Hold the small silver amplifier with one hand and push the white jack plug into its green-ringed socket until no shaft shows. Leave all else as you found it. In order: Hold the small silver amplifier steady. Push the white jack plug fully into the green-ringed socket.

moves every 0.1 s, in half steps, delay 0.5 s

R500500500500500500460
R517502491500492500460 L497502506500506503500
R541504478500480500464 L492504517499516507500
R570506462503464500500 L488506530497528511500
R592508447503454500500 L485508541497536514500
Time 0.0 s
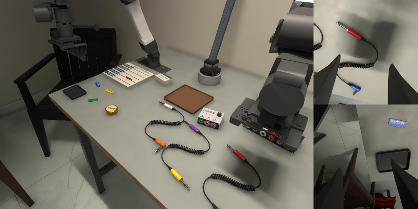C536 R416589459499600500570501429075 L564589341499600500571501429075

R609512438504446501500 L484510548498542517500
R615514435504444501500 L483510550499544518500
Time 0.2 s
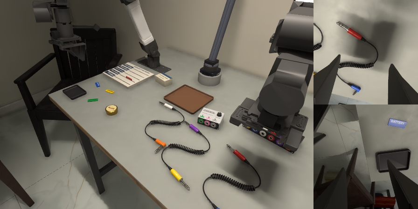C536 R416589459499600500570501429053 L564589341499600500571501429075

R617514435506442500500 L481510551498546520500
R616510440506442500500 L481512551498546520500
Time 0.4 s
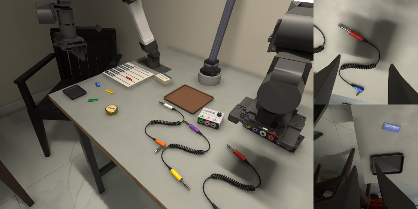C536 R421589457499600500575501434028 L563589343497600500567502425075

R615508441506442500500 L481512551498546520500
R616510437506442500500 L483512553498546520500
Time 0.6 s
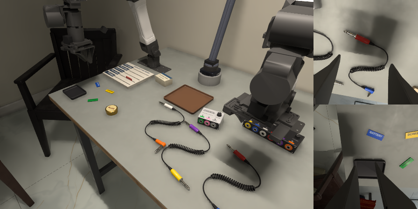C536 R430590452499600501585501447028 L562590347492600500557504418075

R616512434504442501500 L484510551496546518500
R616514437504444501500 L483510550496546518500
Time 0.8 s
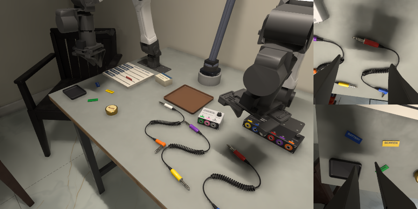C536 R440592445499600502593502464028 L560591351487599501545507411075

R616516437503444500500 L481510551498546517500
R612518435504444498500 L480512553499546518500
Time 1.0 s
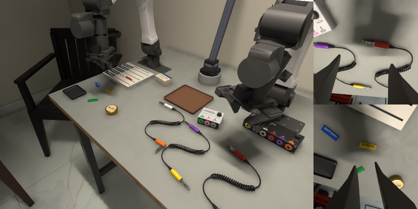C536 R451593440498600503598502482028 L559592356481598502531508405075

R609524433504442501500 L483518553499546518500
R609530433504442501500 L483522550498546520500
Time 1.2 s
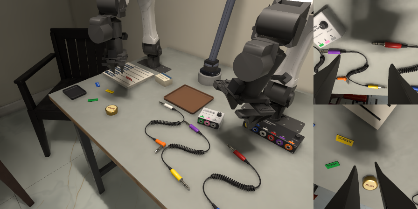C536 R462594434498600504600502501028 L557593361475597504516509402075

R603534438504446501500 L485524544496542518500
R592534444503452500500 L487522540498538517500
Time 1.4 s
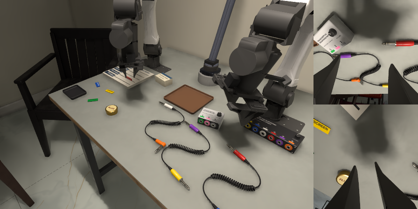C536 R473595428497600505598502519028 L555594365471595507501508400075

R577530452503458500500 L489520534499532513500
R559522462503468500500 L491516527499526510500
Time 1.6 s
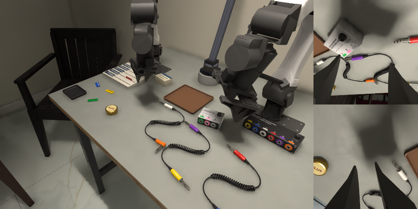C536 R483597422496600505593501537028 L554595370467594511486507401075

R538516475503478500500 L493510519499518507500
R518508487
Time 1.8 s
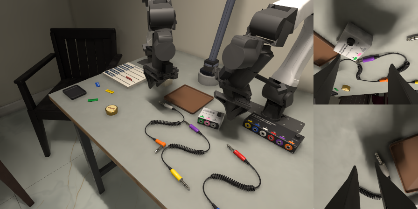C536 R493600416495600506585501553028 L552598375463592515472505404075

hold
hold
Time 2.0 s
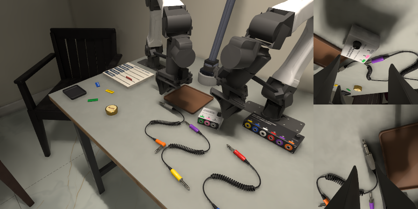C536 R502603411494600506576500565028 L551600378460590519461502408075

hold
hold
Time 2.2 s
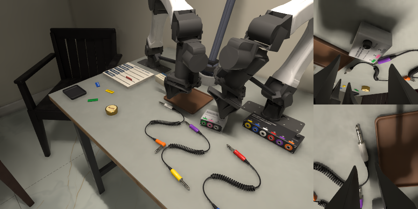C536 R507604408494600506569500572028 L550601380460589521454501411075

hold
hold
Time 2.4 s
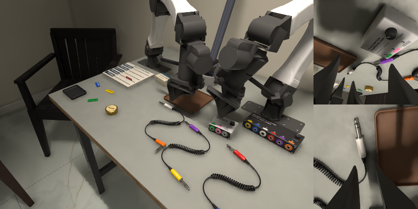C536 R508605407494600506567500574028 L550601381460589522452500412075

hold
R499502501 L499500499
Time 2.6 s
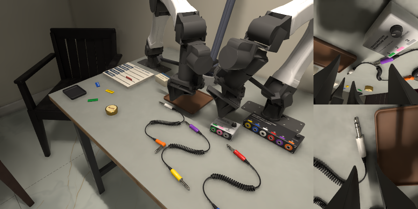C536 R508605407494600506567500574028 L550601381460589522452500412075

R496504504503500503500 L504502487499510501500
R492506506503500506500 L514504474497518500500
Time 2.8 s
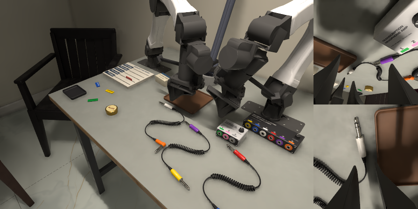C536 R508605407494600506567500574028 L550601381460589522452500412075

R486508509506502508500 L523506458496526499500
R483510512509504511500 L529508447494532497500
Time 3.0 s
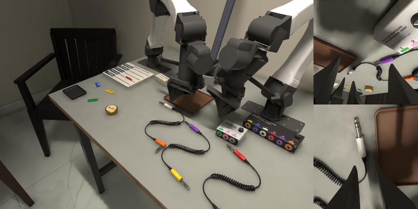C536 R508605407494600506567500574028 L550601381460589522452500412075

R481510515512504511500 L530508440491536497500
R480508512510504513500 L528508441491534497500
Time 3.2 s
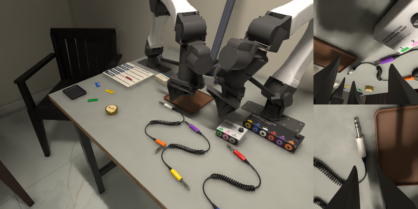C536 R508605407494600506567500574028 L550601381459589522452500412075

R483508509507504510500 L523506453494528497500
R489506506504504507500 L519504466496520499500
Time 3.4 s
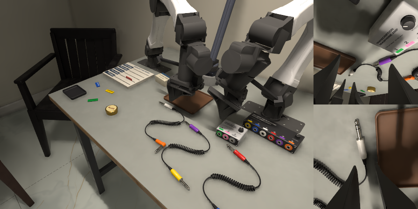C536 R507605407492599507567500574028 L552602378461589524446499416075

R493504504 L511502480499512499500
hold
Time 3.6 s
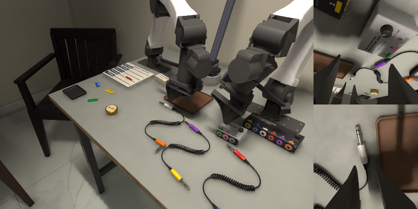C536 R506606408489599510568500573028 L555603372465590525438498422075

R497502503501502501500
R497500500
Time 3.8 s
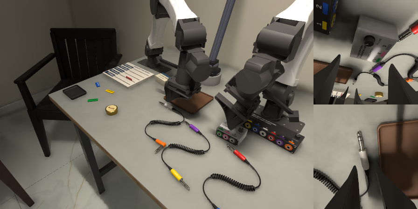C536 R504607409485598513569500573028 L557604367468591527430496429075

hold
hold
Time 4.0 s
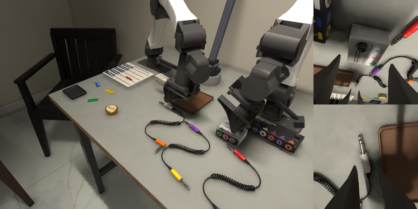C536 R503608410484598514569501572028 L559604364470591528426496433075

R497508500501502501500 L503512500
R496518499503502503500 L504522501
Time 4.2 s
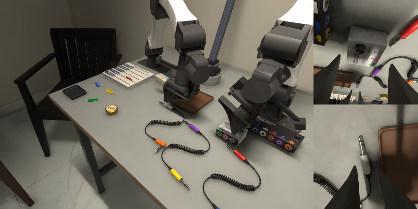C536 R503608410484598515570501572028 L559604364470591528425496434075

R496532499 L506534503500500497500
R496540499 L503540500
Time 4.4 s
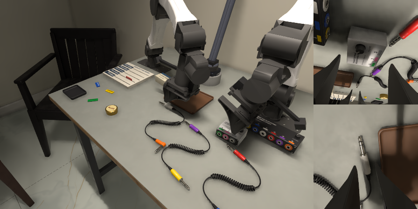C536 R503608410484598515570501572028 L559604364470591528425496434075

R499536499 L503542497
R499524499 L501540499500500500500
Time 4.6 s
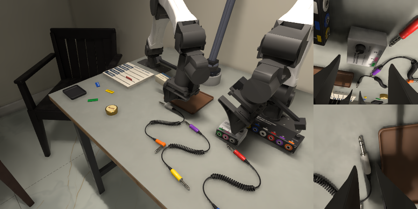C536 R503608410484598515570501572028 L559604364470591528425496434075

R499512499 L503532500
L500522500
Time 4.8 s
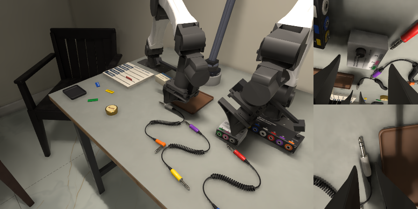C536 R503610410483597516570500571028 L559606364471591528425496434075

L500512500
hold
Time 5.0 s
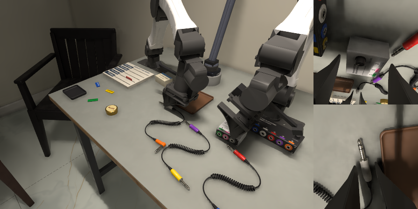C536 R503613410483597516570500571028 L559610364471592528425497434075

hold
R497506500499500501472 L499502499500500500460
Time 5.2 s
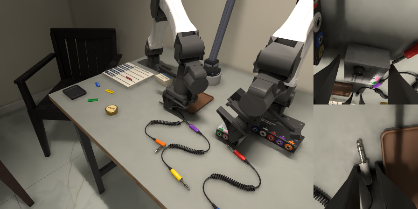C536 R503615409483597516570500571028 L560614364471591528425497434075

L499502499500500500460
R496506496 L500502500500500500460
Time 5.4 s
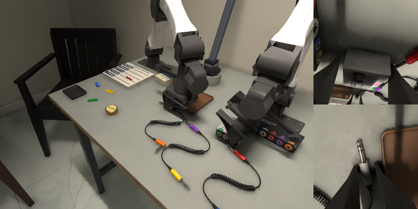C536 R503615409483597516570500571028 L560615364471591528425497434075

L501500501500500500490
L501500501500500500490
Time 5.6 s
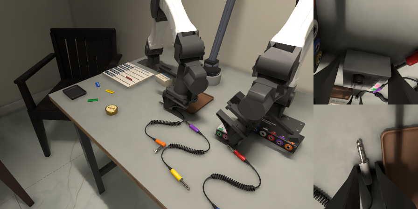C536 R503615409483597516570500571028 L560616364471591528425497434075

L500500500500500500490
hold
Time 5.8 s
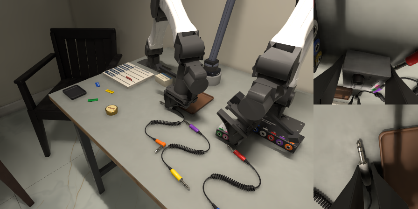C536 R503615410484597517570499571012 L560616364471591528425497434062

hold
hold
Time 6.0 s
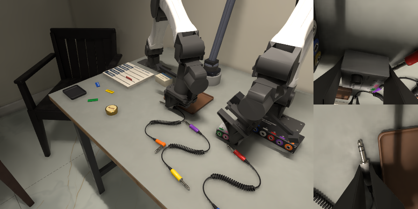C536 R503615410484597517570499571012 L560616364471591528425497434062

hold
R496494493 L499484504
R497482492499504501500 L493466513
R501468490500522489500 L482456533
R507458490502544474500 L471462556
R512456484502560463500 L465472571500492503500
R515462473499564460500 L463484576500486503500
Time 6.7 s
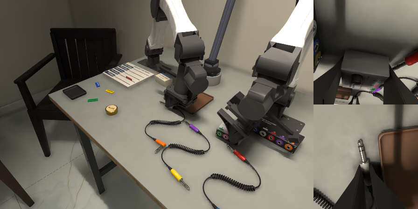C536 R503615410484597517570500571012 L560616364471591528425497434062

R519476460498568459500 L461492579500480506500
R520488450499568458500 L458494579500478506500
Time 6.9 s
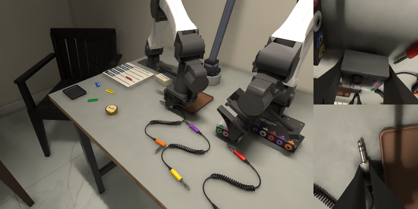C536 R503613409484597517572500570012 L559612366471592528425497434062

R521496446503568459500 L456494577499478507500
R523500442508566457500 L456496577499478507500
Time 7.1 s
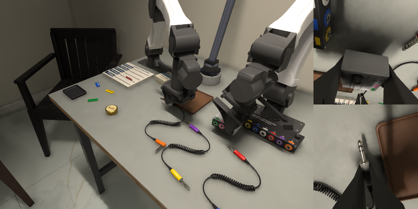C536 R504609408497598519581491558012 L556609371471592528425496434062

R524502443508566457500 L456498577499478507500
R526504447506564459500 L456498577500480508500
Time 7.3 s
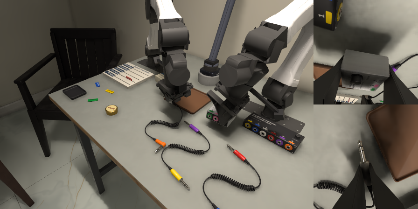C536 R505605406513597519590480540012 L552608378469591526429496430062

R525506471505558463500 L459498572500480508500
R524508498504550470500 L460494565500482508500
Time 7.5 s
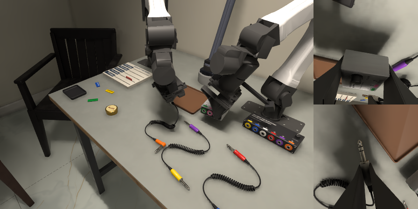C536 R507604402530594515593468519012 L549607385466591523434494425062

R520504519505532480500 L466494550500486506500
R515500519 L471494536500490506500
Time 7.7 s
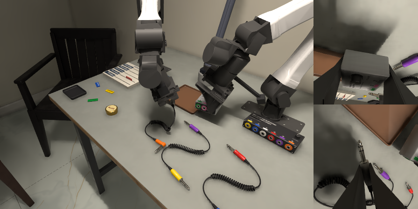C536 R510604397545589510589455498012 L545607392463591520439492421062

R509498514 L481496520
R503496506 L487496510502496504500
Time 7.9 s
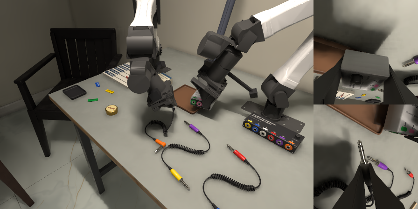C536 R512604392557582501581444480012 L541607399460590518444491418062

hold
hold
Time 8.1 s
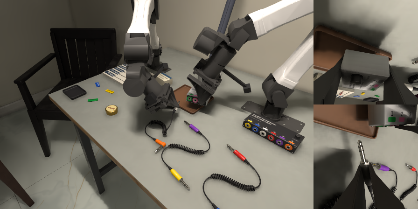C536 R514606393564577493571438468012 L538607404458589515449490415062

R513490498503500497500
R521486498507502496500
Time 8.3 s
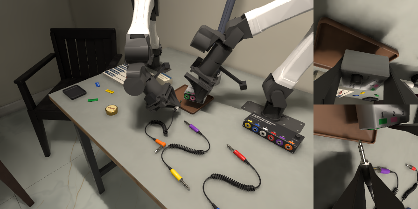C536 R515606395565576492569437465012 L537607407457589514451490413062

R524488501508502494500
R520494505507502496500
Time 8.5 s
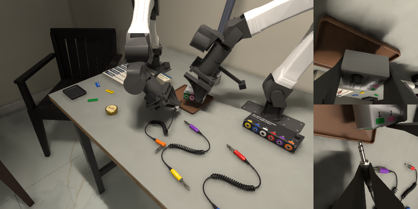C536 R515606395565576492569437465012 L537607408457589514452490413062

R513496504
hold
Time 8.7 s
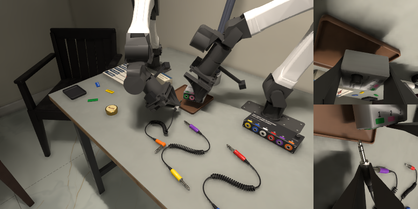C536 R515606395565576492569437465012 L537607408457589514452490413062

R504496498501500499500
hold
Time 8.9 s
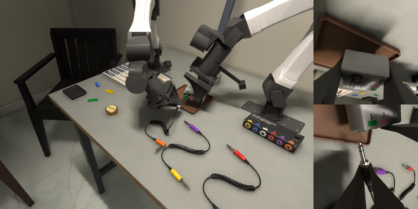C536 R517605395566575493568437463012 L537607408457589514452490413062

hold
hold
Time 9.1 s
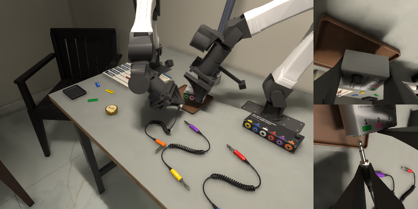C536 R519604396566575494568437462012 L537607408457589514452490413062

R503500503506502497500
R504502507507504496500
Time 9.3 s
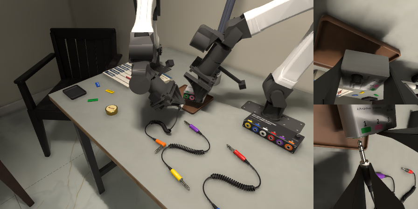C536 R519604396566575494568437462012 L537607408457589514452490413062

R507498515508502494500 L487494496497496506500
R513492524510500496500 L484492488493494507500
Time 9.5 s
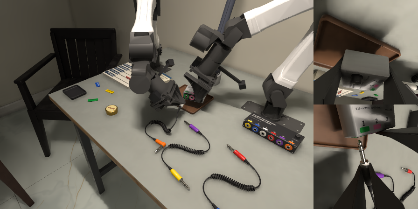C536 R519604396566575495568437462012 L537607408457589514452490413062

R518484539514500494500 L477490472486490512500
R522480552521498492500 L472488460481486515500
R519484543520498494500 L472486465483486515500
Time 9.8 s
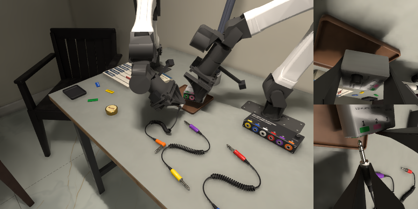C536 R519604396566575495568437461012 L536607408457589514452490413062

R516484535518500493500 L475488468485488513500
R509490514508502494500 L484492490495496509500
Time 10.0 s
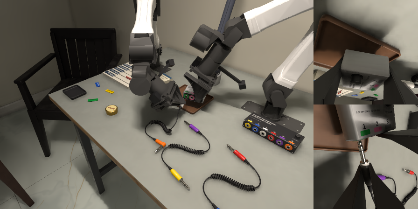C536 R519605396567574496567437459012 L536607408457589513452490413062

R503494494499502499500 L493494507504502504500
R500496492496502499500 L495494511506504503500
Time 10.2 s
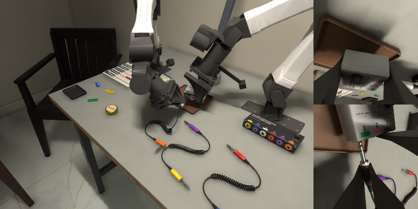C536 R520604398567574497566438459012 L536607407457589511453488413062

R500496494 L493496510
L493496507
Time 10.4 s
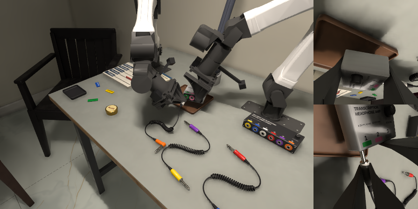C536 R520604400567574498567438459012 L536607406456589510454487412062

hold
R501496501501502499500 L490494502502500504500
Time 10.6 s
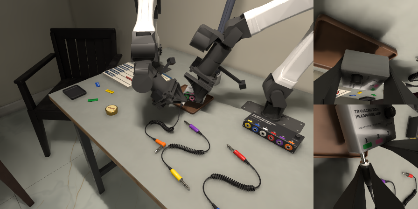C536 R520604400567574497567438459012 L536607406456589510454487412062

R511490529515500495500 L482492475489492509500
R521482562531498491500 L473488450475482515500
